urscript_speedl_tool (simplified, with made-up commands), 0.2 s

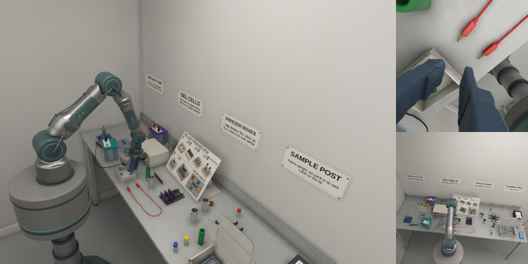R -349 968 1292, -18 98 -9, -39 -15 -91, 25. Base. Camera 1920, 4 45 89, 100 -8 0

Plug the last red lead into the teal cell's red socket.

speedl(in_tool([0.045, 0.091, 0.011, 0.08, -0.43, 0.59]), a=5)
rq_move(185)
set_base([0.000, 0.000, 0.00])
